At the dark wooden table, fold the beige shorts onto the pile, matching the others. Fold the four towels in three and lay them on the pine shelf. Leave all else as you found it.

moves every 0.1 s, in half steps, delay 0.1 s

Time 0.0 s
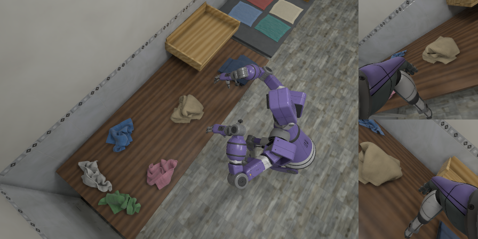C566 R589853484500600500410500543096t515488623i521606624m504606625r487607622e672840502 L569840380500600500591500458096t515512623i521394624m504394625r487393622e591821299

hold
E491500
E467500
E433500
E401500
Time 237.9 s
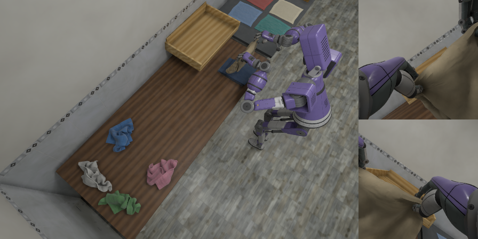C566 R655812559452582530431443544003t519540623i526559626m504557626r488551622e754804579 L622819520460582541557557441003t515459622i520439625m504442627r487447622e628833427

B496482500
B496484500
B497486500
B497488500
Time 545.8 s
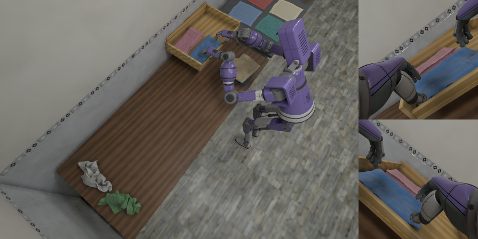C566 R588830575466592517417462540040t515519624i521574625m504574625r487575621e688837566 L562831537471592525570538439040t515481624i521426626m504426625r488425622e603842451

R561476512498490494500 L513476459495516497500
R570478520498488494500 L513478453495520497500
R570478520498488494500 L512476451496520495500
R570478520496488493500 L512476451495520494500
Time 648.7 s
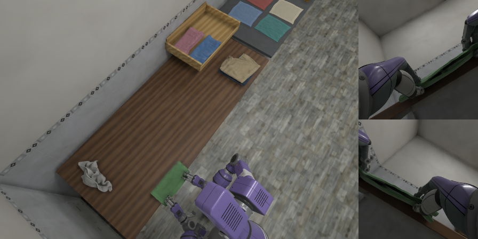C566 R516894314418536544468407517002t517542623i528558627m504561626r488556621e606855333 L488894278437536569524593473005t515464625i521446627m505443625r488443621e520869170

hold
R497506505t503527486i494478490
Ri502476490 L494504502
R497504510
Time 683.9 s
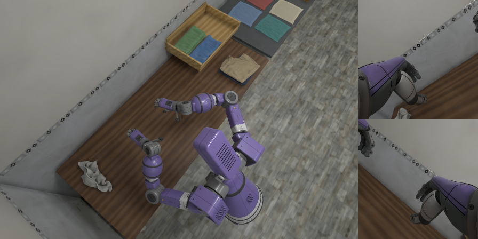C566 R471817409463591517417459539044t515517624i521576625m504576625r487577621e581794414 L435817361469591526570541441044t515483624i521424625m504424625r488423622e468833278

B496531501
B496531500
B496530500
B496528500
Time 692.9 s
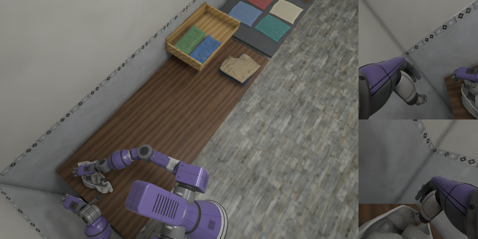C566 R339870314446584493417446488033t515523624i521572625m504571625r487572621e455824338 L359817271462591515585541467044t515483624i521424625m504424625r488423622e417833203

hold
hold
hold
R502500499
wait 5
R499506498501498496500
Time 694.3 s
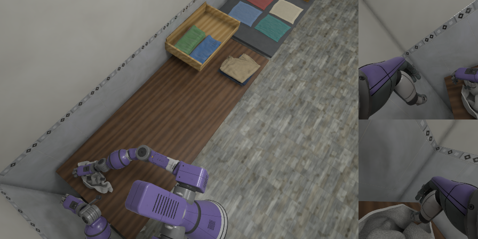C566 R339873313452587492414451486033t515523624i521572625m504571625r487572621e451818336 L359817271462591515585541467044t515483624i521424625m504424625r488423622e417833203

R498510501502498489500
R497502503
hold
hold
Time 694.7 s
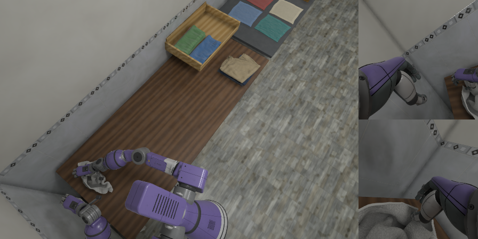C566 R339874313457590492412456485033t515523624i521572625m504571625r487572621e448813332 L359816271462591515585541467044t515483624i521424625m504424625r488423622e417833203

hold
hold
hold
Rt500502500i500498500m500498500r500498500
R503502501t500504500i500496500m500495500r500495500
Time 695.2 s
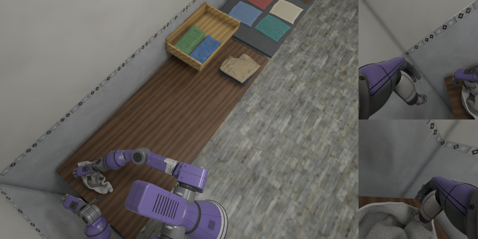C566 R339874314457590492411456485033t515523624i521571625m504571625r487571621e448812332 L359817271462591515585541467044t515483624i521424625m504424625r488423622e417833203

R504504501499500498500
R504504501501500497500t500504500i500496500m500495500r500495500
Rt500503500i500496500m500495500r500495500
R503502501499500498500t500503500i500496500m500495500r500495500
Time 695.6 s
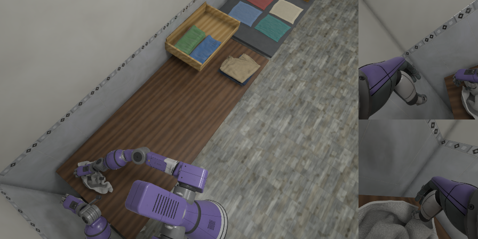C566 R340875314458590493411457484024t515527624i521567625m504565625r488566621e448812332 L359817271462591515585541467044t515483624i521424625m504424625r488423622e417833203

R503502501499500498500t500503500i500496500m500495500r500495500
R502502499501500497500t500503500i500496500m500495500r500495500
R504504499t500503500i500496500m500495500r500495500
Rt499504500i500496500m500495500r500495500
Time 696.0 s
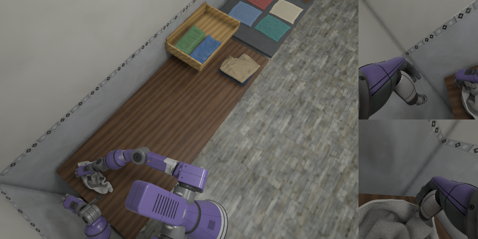C566 R340875314459591493410459484015t516531624i521562625m504559625r487559621e448811332 L359817271462591515585541467044t515483624i521424625m504424625r488423622e417833203

R503502501499500498500i500496500m500495500r500495500
R503502501t500504500i500495500m500495500r500495500
Rt500504500i500495500m500495500r500495500
R503502501t500504500i500495500m500495500r500495500
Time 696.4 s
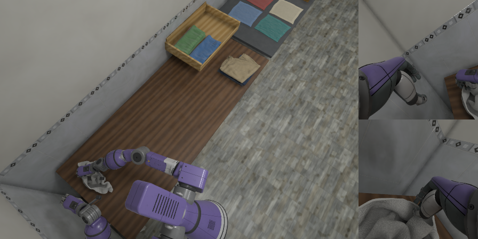C566 R341876314460591493410459484003t515535624i521556625m504552625r487553622e448811332 L359817271462591515585541467044t515483624i521424625m504424625r488423622e417833203

Rt500504500i500495500m500495500r500495500
R503502501t500505500i500495500r500496500
R502502499t500507500i500494499m500496499
R502502499t500504499i500496499m500497499
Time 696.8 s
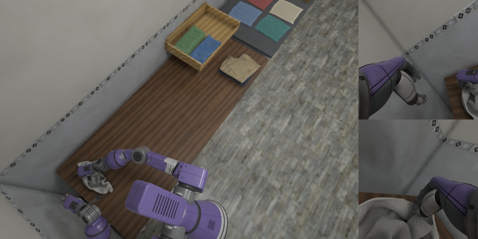C566 R342876314460591493410459484001t515535626i521552626m503550627r487547622e449811333 L359817271462591515585541467044t515483624i521424625m504424625r488423622e417833203

R502500499t502517494i499490496m501493496
Rt503529488i498484493m502490494
Rt504536483i498480490m502488493
Ri497480491
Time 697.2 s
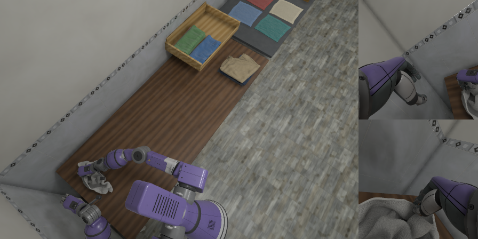C566 R342876314460591493410459484000t516539625i521550626m504549626r487547622e449811333 L359817271462591515585541467044t515483624i521424625m504424625r488423622e417833203

hold
Rt504526486m501495497
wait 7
Rt504523489i497484493m501497498r500501500
Rt502507496i498496497m500506501r500508500
Rt501486501i500512500m500521502r499518501
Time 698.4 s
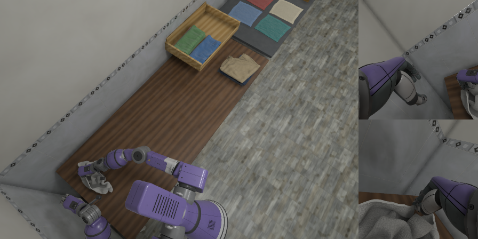C566 R342876314460591493410459484000t513545623i521550626m503544623r487548622e449811333 L359817271462591515585541467044t515483624i521424625m504424625r488423622e417833203

Rt502477502i501519501m499526503r500521501
Rt502474502i500518498m500521502r501513500
Rt502483501i499516498m501513500r501508499
Rt500495500i499506499m501505499r500505499
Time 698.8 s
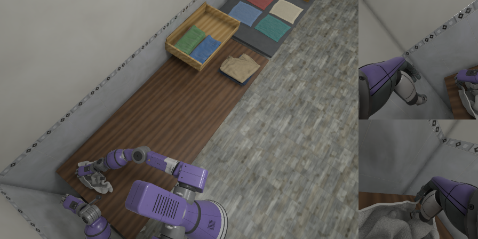C566 R342876314460591493410459484033t515521624i521569625m503570625r488568622e449811333 L359817271462591515585541467044t515483624i521424625m504424625r488423622e417833203

Rt500501500m501502500
Ri500499501r500502500
R500498500
hold
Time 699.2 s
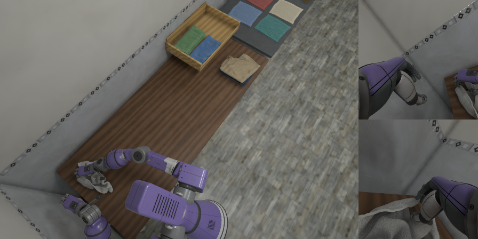C566 R342876314460591493410459484035t515522624i521572625m504572625r488572621e449811333 L359817271462591515585541467044t515483624i521424625m504424625r488423622e417833203

Ri500499500
hold
R500498500
hold
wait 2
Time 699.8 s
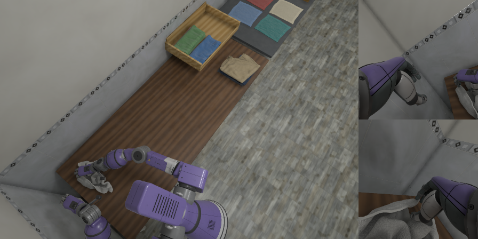C566 R342876314460591493410459484034t515522624i521571625m504572625r488572622e449811334 L359817271462591515585541467044t515483624i521424625m504424625r488423622e417833203

hold
R501504496498496511500
R501506496495494523500
R500506506495494527500
R500504506495494527500
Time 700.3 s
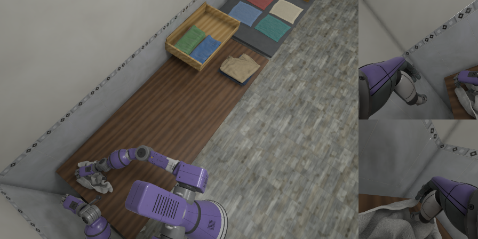C566 R342876313449585489417448482034t515522624i521571625m504572625r488572622e454824338 L359817271462591515585541467044t515483624i521424625m504424625r488423622e417833203

R499506503493494528500
R499508503493494528500
R501508502495494527500
R501508502494494525500
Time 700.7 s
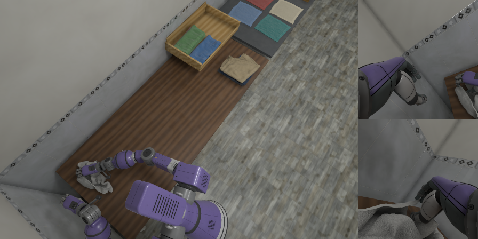C566 R341877313435574483428433482034t515522624i521571625m504572625r488572622e458835336 L359817271462591515585541467044t515483624i521424625m504424625r488423622e417833203

R501508502496496518500
hold
hold
hold
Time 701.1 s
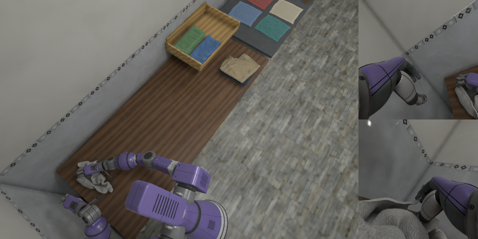C566 R341878314428567480436426482034t515522624i521571625m504572625r488572622e459840331 L359816271462591515585541467044t515483624i521424625m504424625r488423622e417833203

hold
R499498496t500502500i500497500m500498500r500498500
R496496495t500505500i500495500m500495500r500495500
R496496495i500495500
R496498495t500504500i500495500m500495500r500495500
R494498496t499504500i500495500m500495500r500495500
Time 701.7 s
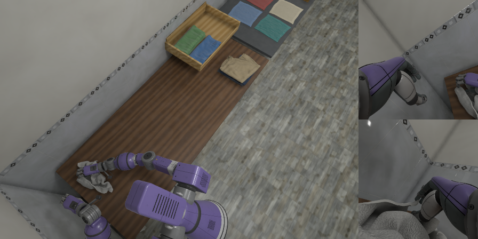C566 R340877313428567480436426482025t516526624i521567625m504567625r488568622e459840331 L359817271462591515585541467044t515483624i521424625m504424625r488423622e417833203

R494496496i500494500m500495500r500495500
R496498495t500504500i500494500m500495500r500495500
R496498495t500504500i500494500m500495500r500495500
Rt500504500i500494500m500495500r500495500
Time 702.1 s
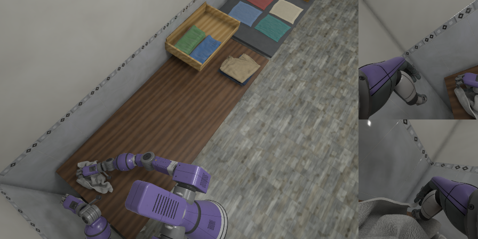C566 R339877311428567480436426482015t515531624i521560626m504561625r488562622e458839329 L359817271462591515585541467044t515483624i521424625m504424625r488423622e417833203

R499498498t500504500i500494500m500495500r500495500
R499498498t500504500i500494500m500495500r500495500
R497498499t500504500i500493499m500495500r500495500
R497498499t500505500i500493499m500495500r500495500
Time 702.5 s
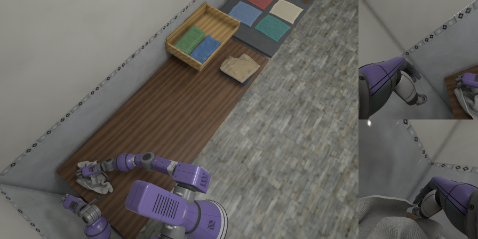C566 R339876311428567480436426482004t515535624i521553626m504555626r488555622e457839329 L359817271462591515585541467044t515483624i521424625m504424625r488423622e417833203

R497498499t500505500i500494498m500495500r500495500
R497498499t500506500m500494500r500495500
Rt500508498i499495499m500497499r500495500
R499498498t502522492i498488495m500494496
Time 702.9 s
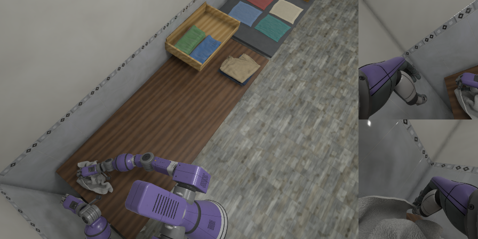C566 R338876311428567480436426482000t514535626i522549625m504550626r488549622e457838329 L359817271462591515585541467044t515483624i521424625m504424625r488423622e417833203

Rt504533485i497482491m501491494
Rt505535483i497479490m501490494
Rm501493497
Rt505529486
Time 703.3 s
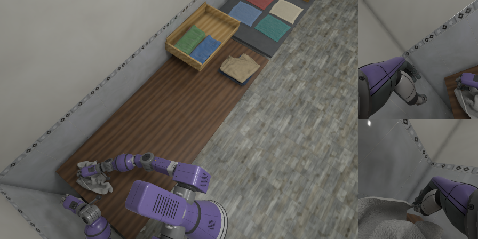C566 R338876310428567480436426482000t514543623i522549625m504546624r488547622e457838329 L359817271462591515585541467044t515483624i521424625m504424625r488423622e417833203

R498500501
Rm501492496
hold
hold
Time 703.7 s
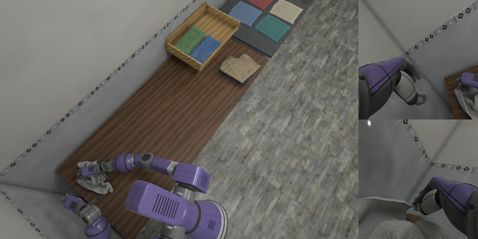C566 R338876311428567480436426482000t514544623i522549625m506548625r488547622e457838328 L359817271462591515585541467044t515483624i521424625m504424625r488423622e417833203

hold
R506490500499500498500
R513478500499502498500
R514474504501502497500
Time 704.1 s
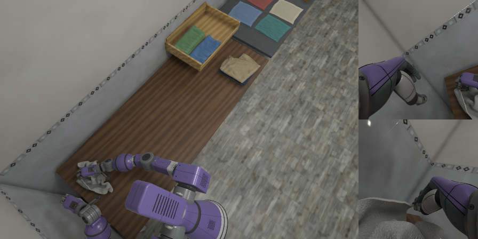C566 R339874311429567480435426482000t515544623i523549625m507548626r488547622e459839332 L359817271462591515585541467044t515483624i521424625m504424625r488423622e417833203

R513474502501502497500
R513474500
R513474500499502498500
R513474502501502497500
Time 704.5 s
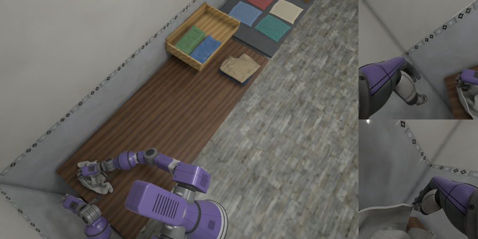C566 R342868311430568481434427482000t515544623i523549625m507548626r488547622e463839338 L359817271462591515585541467044t515483624i521424625m504424625r488423622e417833203

R513472502501502497500
R515468501499504498500
R517462500499506498500
R518460502502506499500e515494526
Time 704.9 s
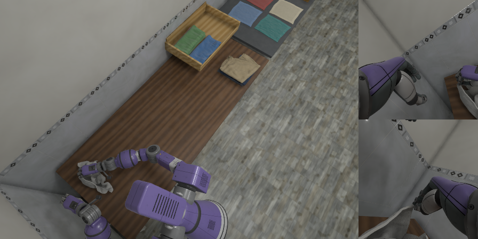C566 R345862311430570483432428484000t515544623i523549625m507548626r488547622e467839343 L359817271462591515585541467044t515483624i521424625m504424625r488423622e417833203

R518460502502504499500e513490525
R518460502499504498500e513492521
R520458502499506498500e513492519
R520460502499506498500
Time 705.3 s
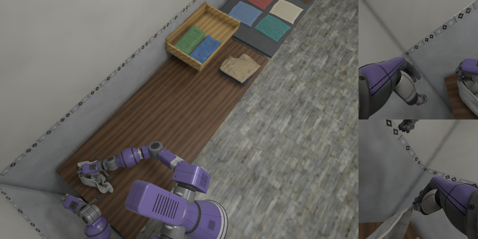C566 R349853312431571486431429487000t515544623i523549625m507548626r488547622e470837348 L359816271462591515585541467044t515483624i521424625m504424625r488423622e417833203

R518460502501506497500
R518458502501506497500
R517462501499504498500
R511478501
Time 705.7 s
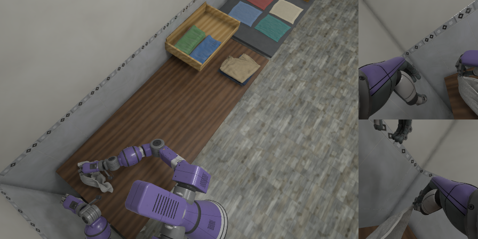C566 R353843312431572490429430489000t515544623i523549625m507548626r488547622e471835352 L359817271462591515585541467044t515483624i521424625m504424625r488423622e417833203

hold
hold
hold
R499500498
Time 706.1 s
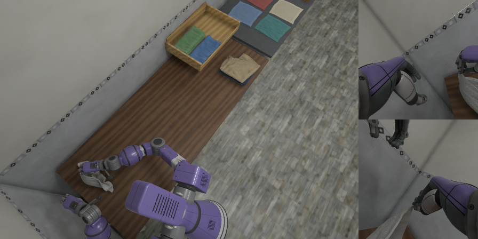C566 R354842313431572490429431490000t515544623i523549625m507548626r488547622e472834352 L359817271462591515585541467044t515483624i521424625m504424625r488423622e417833203

hold
R500500500500502500500
hold
hold
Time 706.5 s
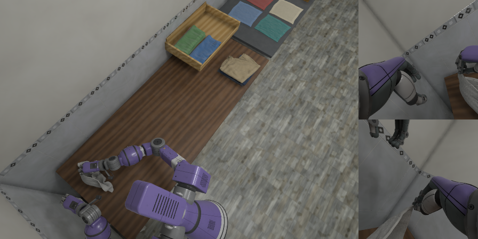C566 R354842312431572490429431490000t515544623i523549625m507548626r488547622e472835352 L359817271462591515585541467044t515483624i521424625m504424625r488423622e417833203

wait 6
R507480502500504500500
R513458502500506500500
R515448501501508502500
R515450501500508500500
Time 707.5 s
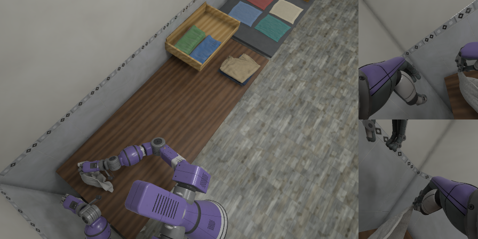C566 R356837313431572492429430492000t515544623i523549625m507548626r488547622e472834353 L359817271462591515585541467044t515483624i521424625m504424625r488423622e417833203

R513452502500508500500
R514450504500508500500
R514454504500508500500e497478510
R515450501501508502500
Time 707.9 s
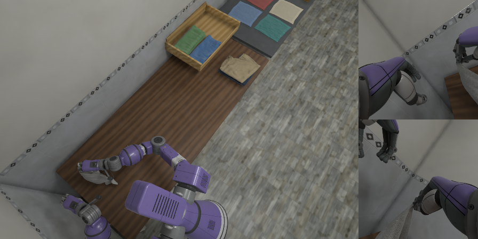C566 R359827313430572496428430496000t515544623i523549625m507548626r488547622e471831354 L359817271462591515585541467044t515483624i521424625m504424625r488423622e417833203

R515452501501508502500
R513452502500508500500
R513452502500508500500
R513452502500508500500
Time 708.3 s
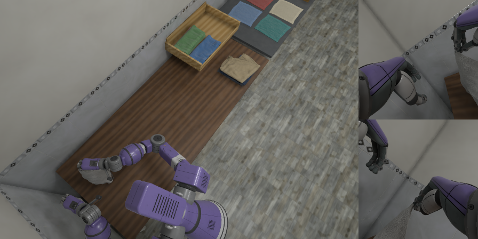C566 R362815314430571501429430501000t515544623i523549625m507548626r488547622e470826355 L359817271462591515585541467044t515483624i521424625m504424625r488423622e417833203

R515450501500508500500
R516452503500508500500e491472505
R514454504501508502500
R512456504501508502500
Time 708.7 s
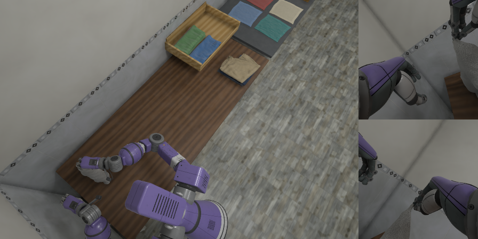C566 R365805314430571504429429505000t515544623i523549625m507548626r488547622e468822356 L359817271462591515585541467044t515483624i521424625m504424625r488423622e417833203

R514456504500508500500
R514458504500508500500
R512458504501508502500
R513458506501508502500
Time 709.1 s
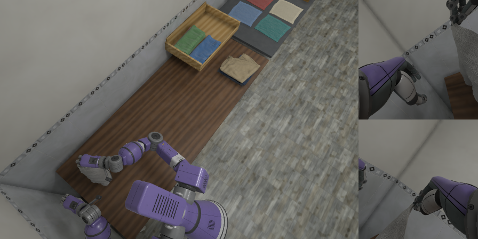C566 R368796316429570509430429509000t515544623i523549625m507548626r488547622e466817356 L359816271462591515585541467044t515483624i521424625m504424625r488423622e417833203

R515456506501508502500
R514456504500508500500e490468497
R514456504500508500500e493468498
R512458504501508502500e492472496
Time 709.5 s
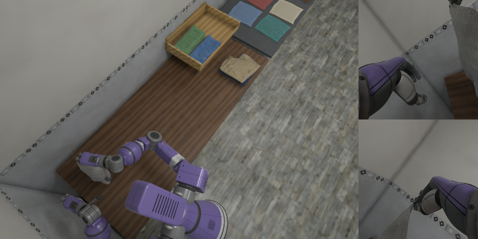C566 R371786317429570513432428513000t515544623i523549625m507548626r488547622e464812355 L359816271462591515585541467044t515483624i521424625m504424625r488423622e417833203

R512460504501508502500
R513458506500508500500
R515458506500508500500
R514458504501508502500
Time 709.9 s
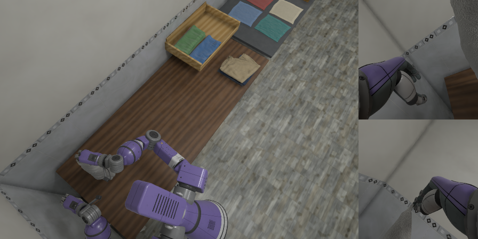C566 R374777318430569518433428517000t515544623i523549625m507548626r488547622e463806354 L359817271462591515585541467044t515483624i521424625m504424625r488423622e417833203

R514456504501510502500
R512460504500508500500
R507476502500504500500
hold
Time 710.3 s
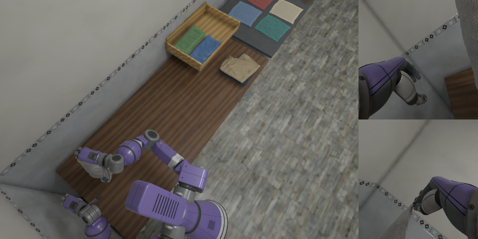C566 R377767319431569522435427521000t515544623i523549625m507548626r488547622e461799352 L359817271462591515585541467044t515483624i521424625m504424625r488423622e417833203

hold
R500500500
hold
hold
